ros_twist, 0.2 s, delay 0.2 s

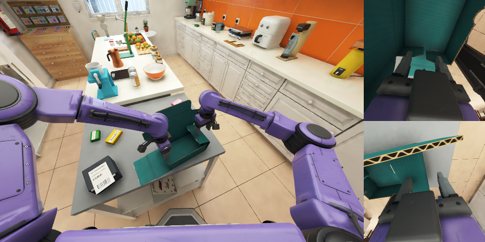R 521 -125 969, 0 0 -100, 48 -88 0, 65. L 416 81 942, 0 0 -100, -87 -49 0, 62. Base. Head -2 49. Camera 126 -2 1498, 66 -2 -75, -3 -100 0

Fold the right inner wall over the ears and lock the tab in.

right_twist: {linear: {x: -0.012, y: 0.026, z: -0.057}, angular: {x: 0.00, y: 0.00, z: 0.00}}
right_gripper: {position: 0.066}
left_twist: {linear: {x: 0.000, y: 0.000, z: 0.000}, angular: {x: 0.00, y: 0.00, z: 0.00}}
left_gripper: {position: 0.064}
cmd_vel: {linear: {x: 0.000, y: 0.000}, angular: {z: 0.00}}
head: {pan: 0.00, tilt: 0.00}
